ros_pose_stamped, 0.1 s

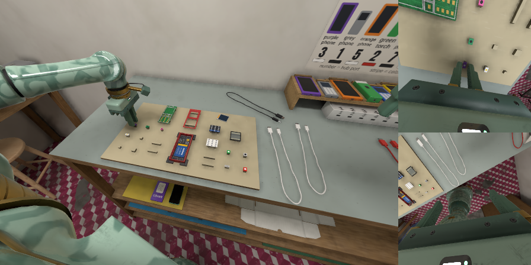R 471 -190 297, 0 0 -100, 0 -100 0, 110. L 433 467 39, 0 0 -100, -96 -28 0, 14. Base. Head 28 47. Camera 172 38 438, 60 32 -73, 47 -88 0
right_pose: {position: {x: 0.4706, y: -0.1896, z: 0.2969}, orientation: {x: 1.000, y: 0.000, z: -0.001, w: 0.000}}
right_gripper: {position: 0.1100}
left_pose: {position: {x: 0.4332, y: 0.4666, z: 0.0391}, orientation: {x: 0.799, y: -0.601, z: 0.002, w: 0.001}}
left_gripper: {position: 0.0145}
base: {forward: 0.0000, left: 0.0000, turn_left: 0.000}
head: {pan: 0.489, tilt: 0.819}

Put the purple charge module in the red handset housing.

right_pose: {position: {x: 0.4706, y: -0.1896, z: 0.2970}, orientation: {x: 1.000, y: 0.000, z: 0.000, w: 0.000}}
left_pose: {position: {x: 0.4337, y: 0.4667, z: 0.0356}, orientation: {x: 0.799, y: -0.601, z: 0.002, w: 0.001}}
head: {pan: 0.488, tilt: 0.818}
